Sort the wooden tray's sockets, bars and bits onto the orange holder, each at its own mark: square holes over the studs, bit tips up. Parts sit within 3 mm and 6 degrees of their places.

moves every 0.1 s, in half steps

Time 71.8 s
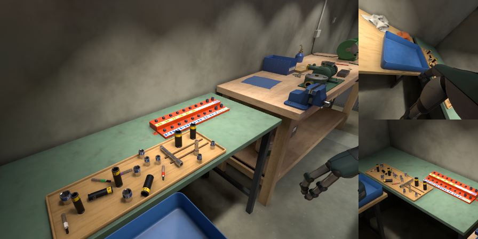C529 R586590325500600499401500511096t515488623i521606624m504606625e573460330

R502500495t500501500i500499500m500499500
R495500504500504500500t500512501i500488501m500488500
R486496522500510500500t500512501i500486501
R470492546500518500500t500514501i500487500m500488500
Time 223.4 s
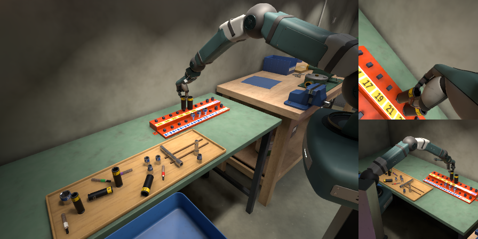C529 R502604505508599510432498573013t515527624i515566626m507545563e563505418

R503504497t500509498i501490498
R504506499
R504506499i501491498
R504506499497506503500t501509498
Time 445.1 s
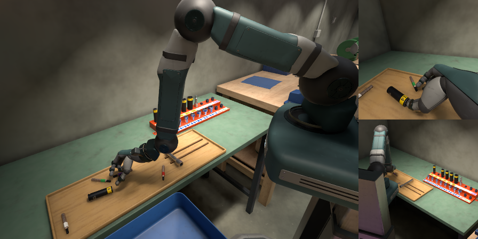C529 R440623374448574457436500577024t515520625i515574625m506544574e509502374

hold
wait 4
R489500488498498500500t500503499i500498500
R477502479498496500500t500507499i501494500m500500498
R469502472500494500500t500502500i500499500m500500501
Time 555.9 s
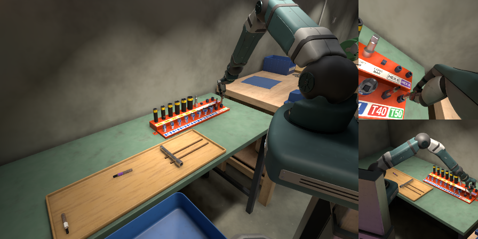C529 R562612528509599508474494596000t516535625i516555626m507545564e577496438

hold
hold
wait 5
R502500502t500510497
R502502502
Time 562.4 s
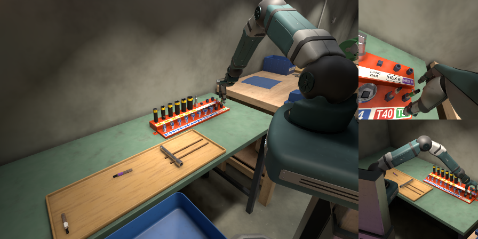C529 R563617528499600500489500599052t515502626i514595627m506544575e577500440

Rt500486497
hold
hold
hold
hold
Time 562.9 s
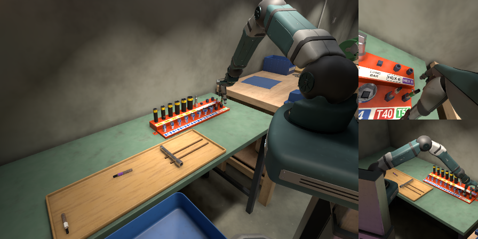C529 R563617528499600500489500599072t515488623i515606624m506544575e577500440

R500482498t500510502i500494502
R497464495i500489502
R483456479498496500500i500490501
R470462459498494500500t500504500i500496500
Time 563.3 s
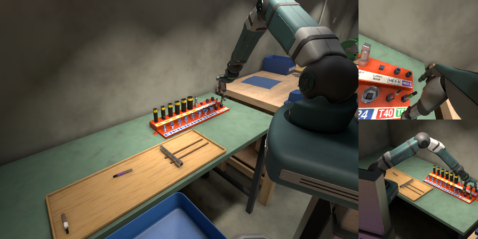C529 R560610525499600500487500599057t515497625i515595626m506544575e577495437

R462474447498492500500
R459486444498490498500t500506501i500495501m500500498
R456494442496490499500t500501500i500498500m500500499
R456496442496490501500t500504500i500495500m500500499
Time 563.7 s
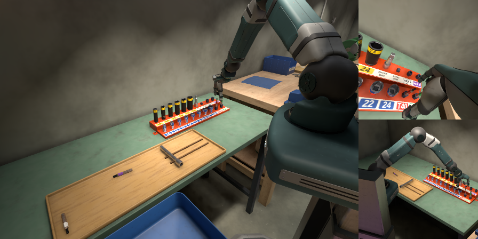C529 R552607513500600498481502598052t515501625i515592626m506544573e573487432

R456498440498490500500t500506500i500493500m500500497
R456500440498490500500t500498499i500503499m500500501
R453502437496488499500
R448504432496486499500
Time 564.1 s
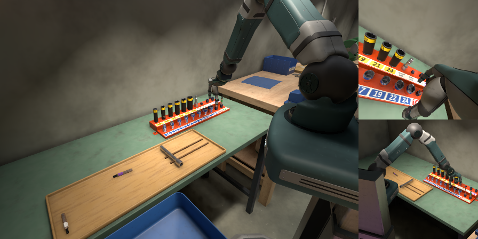C529 R543607500501600497473503596053t515501624i515593625m506544574e569482427

R442504423496484499500i500502500
R437504418498484498500t500499500
R436504414498482498500
R433504412496480499500
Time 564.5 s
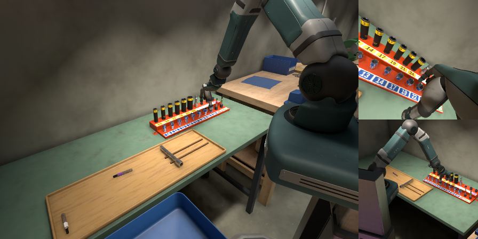C529 R531608483502600495461505592055t515499624i515595625m506544574e563478421

R433504412496480499500
R433504412496480499500
R433504412496478499500
R433504412498476498500
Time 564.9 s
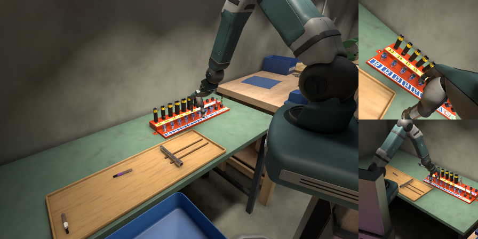C529 R517609465504600494447508584055t515499624i515594625m506544574e555475414

R433506412498476498500
R433504410496476499500
R433504410496476499500
R433504410498476498500
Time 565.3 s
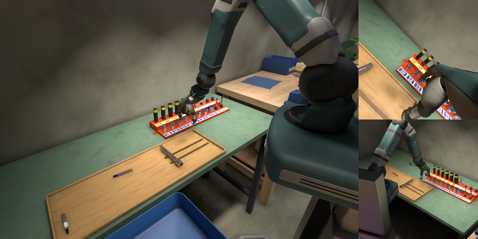C529 R505610447507599493433510573055t515499624i515594625m506544574e548474407

R433504410498474498500
R433504410498474498500
R432504409498474498500
R432504409498474498500
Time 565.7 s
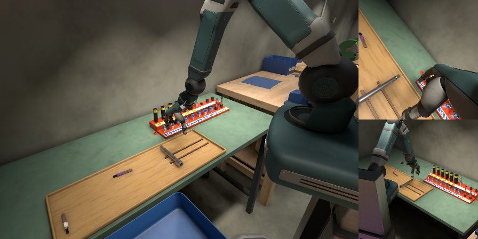C529 R491611429510599493420512559055t515499624i515594625m506544574e540474399

R433504410498474498500
R435504412498476498500
R440504417498478498500
R446504424498480498500
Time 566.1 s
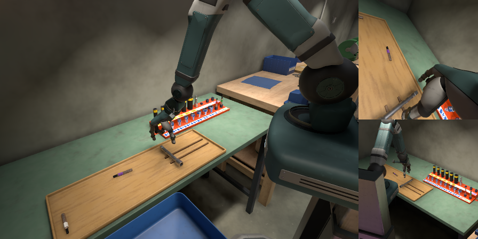C529 R479612412512599494411514544055t515499624i515594625m506544574e533475390

R450504431498480498500
R452506433500482498500
R455508434500482498500
R455510434500484498500
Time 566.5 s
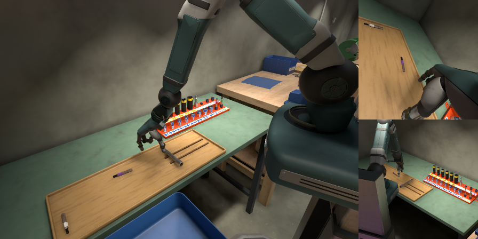C529 R469613398515599495406516531055t515499624i515594625m506544574e528477384

R455514436498484498500
R458520440500486500500
R466530450500488500500
R475534462500492500500
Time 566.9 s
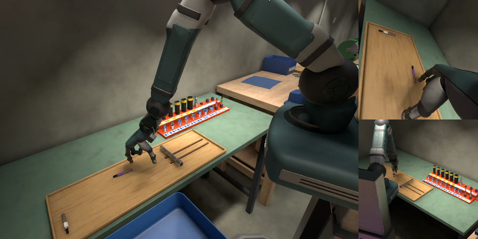C529 R461618388517599496404517522055t515499624i515594625m506544574e522482378

R487530478
R496522491
R500512498500500500500
R500504500
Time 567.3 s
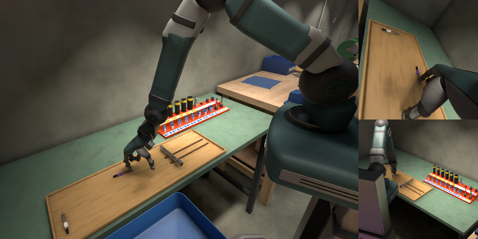C529 R460622386517599496404517521055t515499624i515594625m506544574e518486377

hold
hold
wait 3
R500514500
R500526500
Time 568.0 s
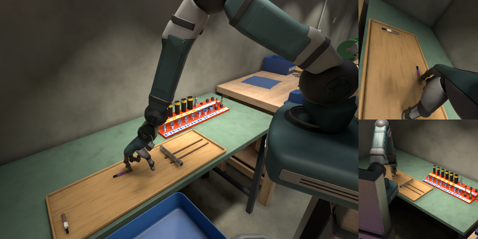C529 R460624386517599496404517521055t515499624i515594625m506544574e518487377

R500530500
R498524502
R498514509500502500500
R492504518500504500500
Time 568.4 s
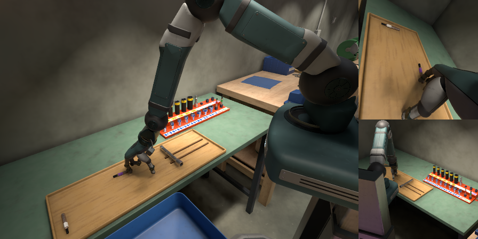C529 R460628387517598496404517522055t515499624i515594625m506544574e515491378

R483500526500504500500
R476500532500506500500
R474500528
R474498522
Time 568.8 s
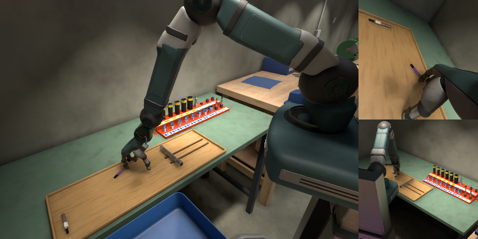C529 R455628393517598495405517525055t515499624i515594625m506544574e515493381

R485492514500502500500
R495488505
R502484500
R504484499
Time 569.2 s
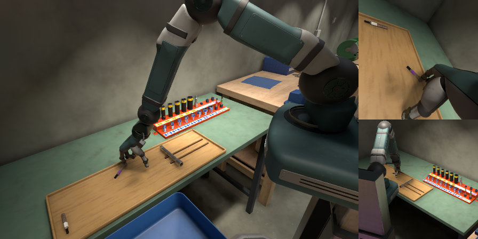C529 R454626394517598495405517526055t515499624i515594625m506544574e515493381

R502488500
R500496500
hold
hold
R494486501501500504500t501507498i500491494
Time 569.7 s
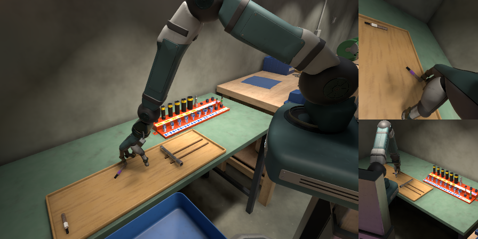C529 R454625394517598495405517526055t515499624i515594625m506544574e516491381

R487476505502500508500t501512491i500487487
R475482508503500512500t501514483i501487483
R466498512503500514500t500509485i501490488
R460510513505500515500t500510491i501490495
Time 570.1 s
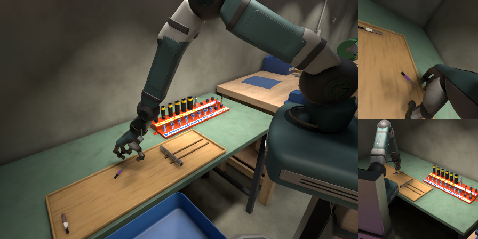C529 R449622395509600497404510526031t516515610i516577609m506544574e516491381

R460514513506500517500t500510497i501490499
R462520513504500518500t501511499i500495500
R466526512503500516500t501509499i501495500
R477526509503500512500t500499500i500499500
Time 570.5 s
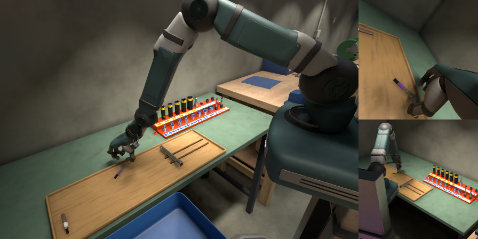C529 R440626398498600500403498526014t517527607i517568608m506544574e513498382

R491520504t500495500i501497499m500500498
R498512500t500499500i500497500m500499500
R500504500t500503500
Rt501504500m500500501
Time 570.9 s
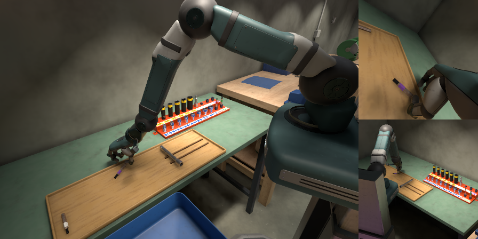C529 R439629398495600501404495526013t517526607i517565608m506543574e511501383

Rt500501500
Rt500502499i500497499m500501499
Rt500500499i500499500m499500500
Rt500503499i500497499m500500499
Rt501501500i500501500m500500501
hold
Rt500500501
R500500498
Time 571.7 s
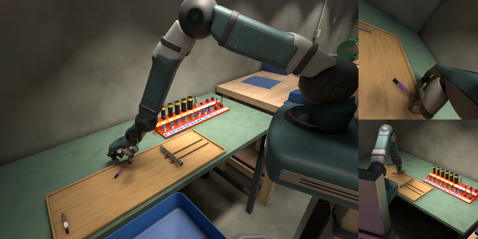C529 R439629398495600501404495526010t518529606i518564607m506544574e511501383

R497506486498500500500
R495510470494502501500
R494514462493502504500
R496516464495502503500
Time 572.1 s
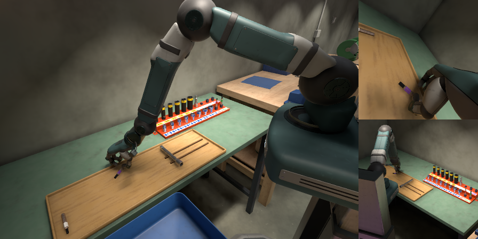C529 R438631393494600498404495527010t517529607i518564607m506544574e510502381

R496518472496500501500
R496518480496500501500
R497518488
R501516496
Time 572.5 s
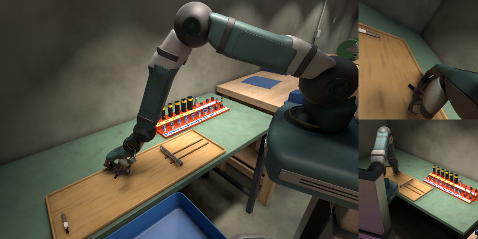C529 R437634389494600495404495528010t517529607i518564607m506544574e508505379

hold
hold
hold
Rt500505500i500495500
hold
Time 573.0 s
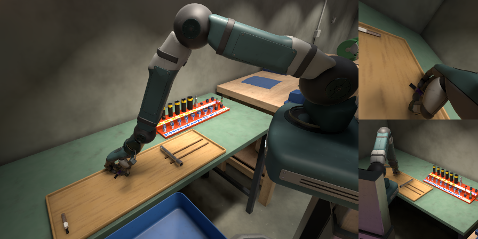C529 R437635389493600495404495528006t517532606i518562608m506544574e508506379

hold
Ri500495500
hold
Rt500497501i501495500
Rt500499500i500499499m500500499
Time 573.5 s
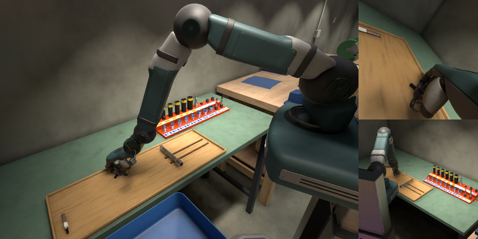C529 R437635389493600495404495528001t517534606i518557608m506544574e508506379

Rt500502499i500498498m500500497
hold
Rt501503499i501497499m500500497
R500502500m500500497
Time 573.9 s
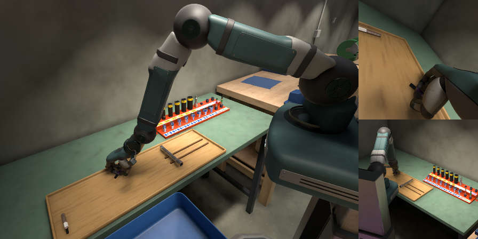C529 R437635389493600495404495528001t518535605i519557607m506544571e508506379

Rm500500497
Rm500500497
R500500500504496499500m500500497
R500498500510486498500
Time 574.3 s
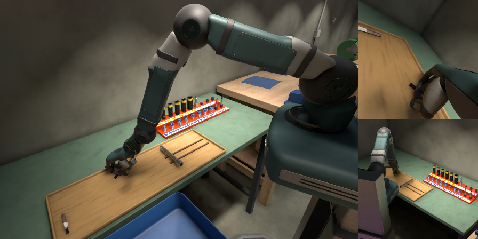C529 R437635389494600496404495527000t518535605i519557608m506544567e508506379

R500498498516480497500m500500497
R498498498518476496500
R498498498520474498500
R500498498520474498500t500503499i500496498m500501499
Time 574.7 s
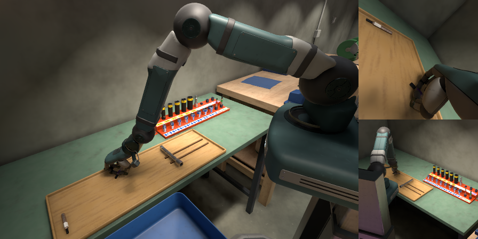C529 R437635389496600508401495510000t518535605i519556608m506544565e508505378

R500500498520476500500
R500500498520476500500
R500500500516480500500
hold
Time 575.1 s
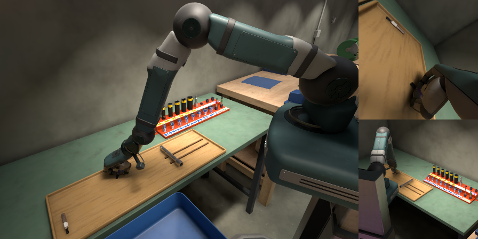C529 R437635389493598521400495492000t518535606i519556607m506545564e508505377

hold
hold
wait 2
R500502502
hold
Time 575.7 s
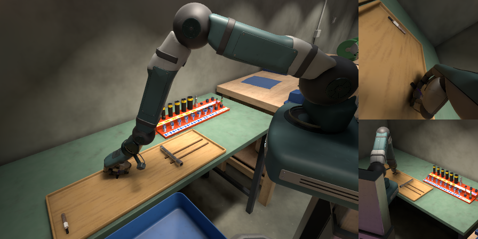C529 R437635389493597522401495491000t518535606i519556607m506545564e508505377

hold
R500482500
R502460500498502500500
R502436502495508505500
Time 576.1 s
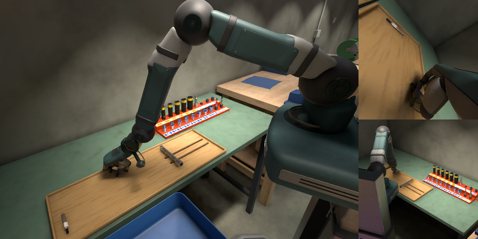C529 R437631389493597521400495492001t518535606i519556607m506545564e509502377

R502428502490514508500
R502440502485520514500
R504460501481524517500
R505478503479524517500
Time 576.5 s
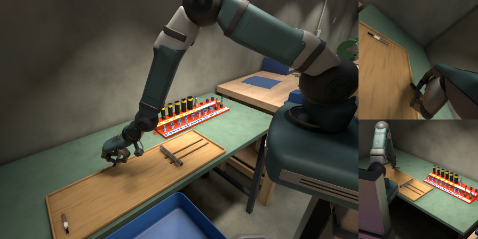C529 R437619389486598513401486506001t518535606i519556607m506545564e514493377

R505486503479524517500
R506494501479524517500
R506498501477522517500
R506500501477522517500
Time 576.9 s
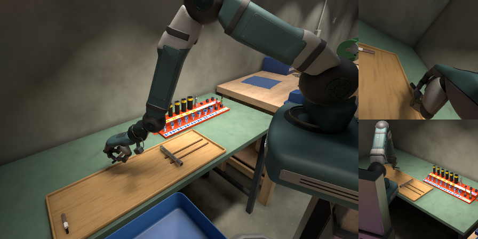C529 R438617389475597500406476526001t518535606i519556607m506545564e514493377

R507500503477522517500
R507498503476522520500
R507498503476522520500
R506500501476520520500
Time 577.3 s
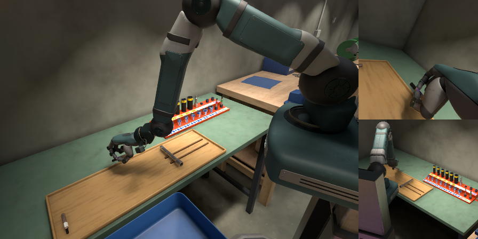C529 R439616389463592490415471543001t518535606i519556607m506545564e513494379

R506502501476518520500
R506502501474518520500
R506500501474518520500
R506500501474516520500
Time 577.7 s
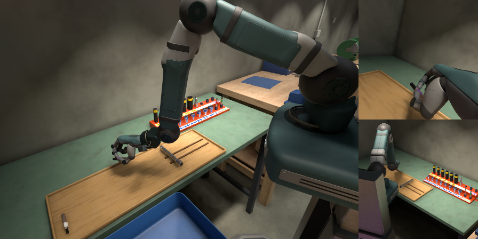C529 R439616388446582478428469562001t518535606i519556607m506545564e512498380

R506502501474516520500
R506502501472516521500
R506502501472514521500
R506502501472514521500
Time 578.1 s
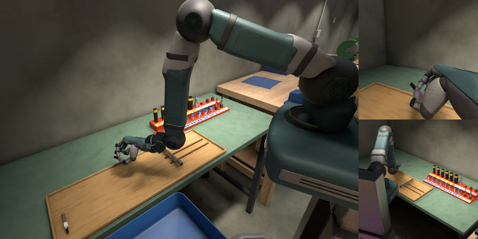C529 R440616388432567470440473575001t518535606i519556607m506545564e510504381

R506502501474512520500
R506502501475510518500
R504502501477508515500
R502500500483506514500
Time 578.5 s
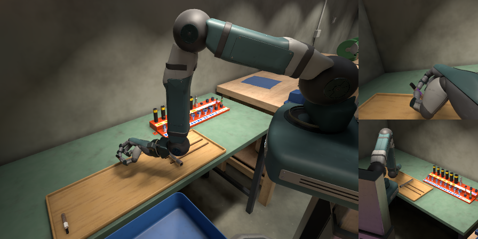C529 R441615388422551464449481584001t518535606i519556607m506545564e508509381

R502502500486504511500
R502502500488504509500
R502500502488504509500
R504500501488504509500
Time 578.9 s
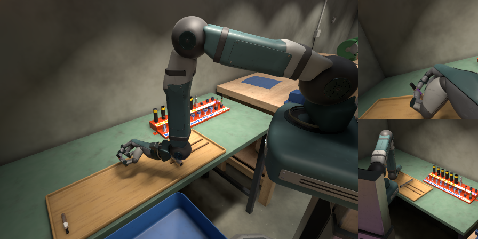C529 R441615388417542462453486587001t518535606i519556607m506545564e507512382

R502502500488504509500
R502502500488504509500
R502502500488504509500
R502502500488502509500
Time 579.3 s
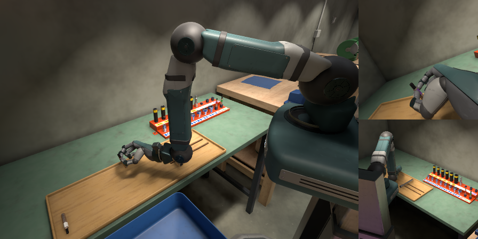C529 R441615388414533461456491589000t518535606i519556607m506545564e506516382

R502504500488502509500
R502504500488502509500
R502506500488502509500
R502506500488502509500
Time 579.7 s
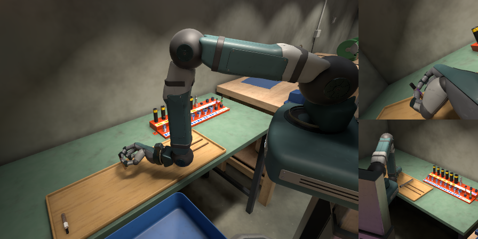C529 R442616387411523460458496591000t518535606i519556607m506545564e505519382

R502510502487502507500
R502514502493502506500
R502518500497500503500
R500512500
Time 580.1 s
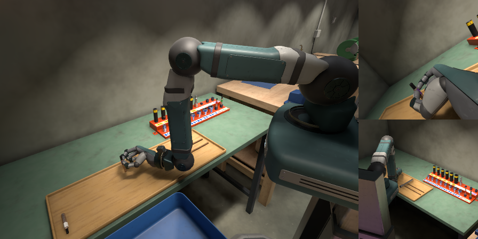C529 R442619387410518459459500591000t518535606i519556607m506545564e504524382

Rt499504498i500497499
hold
hold
hold
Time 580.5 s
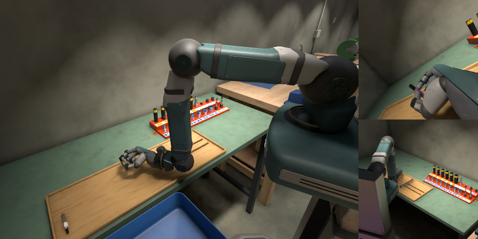C529 R442619387410517459459500591000t517535605i519556608m506545564e504525382

hold
hold
R502510500
R502518500
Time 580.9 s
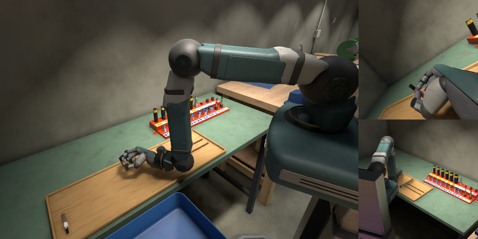C529 R442620387410517459459500591000t517536605i518556608m506545564e504525382

R500520500502500500500
R500514500
R507508503
R511504504500502500500
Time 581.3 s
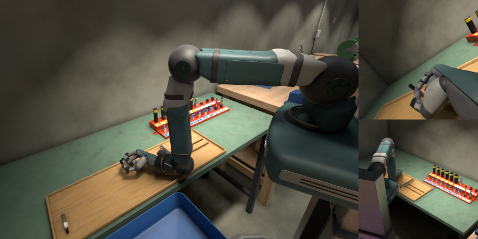C529 R442623387410518460459499591000t517535605i518556608m506545564e504528382

R512502506
R510502506
R507502503
hold
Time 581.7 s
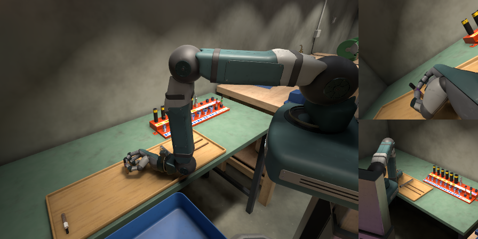C529 R444623388410518460460499591000t517535605i518556608m506545564e504529383

hold
R500502502
Rt501503500i501496498
hold
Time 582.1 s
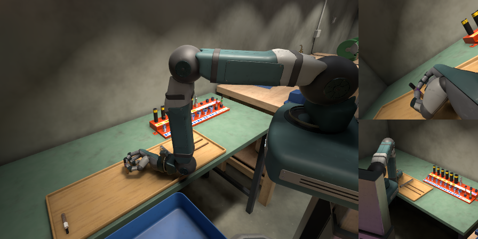C529 R444623388410517460460499592000t517535605i518556608m506545564e504529383

hold
R505502503
R509502504500502500500
hold
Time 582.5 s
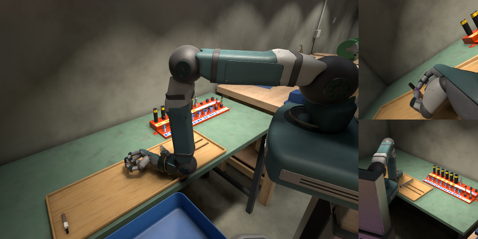C529 R445623389410518461460499592000t518535606i519556608m506545564e504529383

hold
hold
hold
hold
Rt500502499i500498499
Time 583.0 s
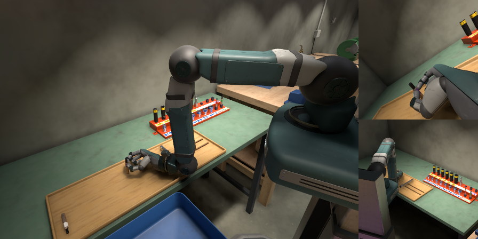C529 R445623389410517461460499592000t518535607i519556608m506545564e504529383

Rt499500500i500499500
Rt500498500i500502500
Rt500495502i500504500
Rt500493499i499511499m500499503
